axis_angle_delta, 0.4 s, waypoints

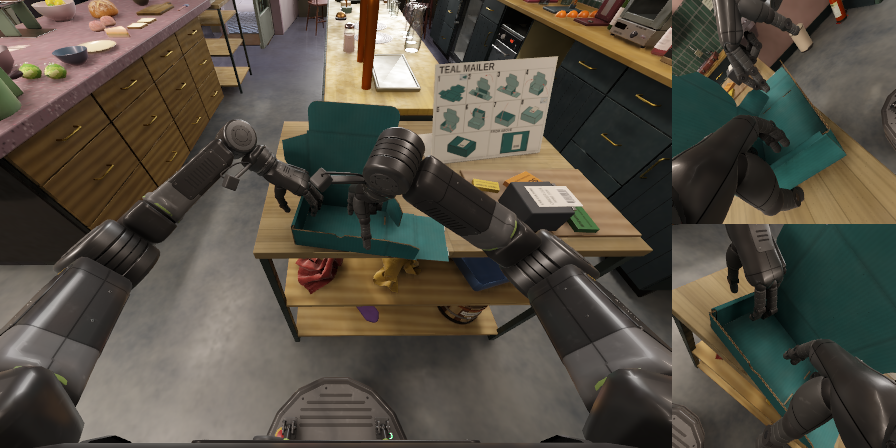R 435 -51 970, -20 -3 -98, 97 17 -20, 96, tips 15 -12 123, 23 106 124, 6 106 125, -10 40 66, -22 39 60. L 537 94 914, 3 -9 -100, 15 99 -8, 56, tips 15 -12 124, 24 -83 125, 6 -83 125, -10 -40 68, -22 -40 59. Base. Head 0 49. Camera 85 2 1399, 64 0 -77, 0 -100 0

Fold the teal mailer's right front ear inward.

right position: -2.2 -6.8 0.1; rotation: 0.15 -0.32 0.93 18.2; gripper: 9.6; thumb: 0.0 0.1 0.1; index: 0.0 0.0 0.0; middle: 0.0 0.0 0.0; little: 0.0 0.0 0.0
left position: -0.7 -2.6 4.9; rotation: 1.00 0.04 0.08 4.4; gripper: 6.2; thumb: 0.0 0.4 0.0; index: 0.0 -0.3 0.0; middle: 0.0 -0.3 0.0; ring: 0.0 0.0 -0.2; little: 0.1 0.1 0.1
base: 0.0 0.0 0.0
head: 0.2 -0.1
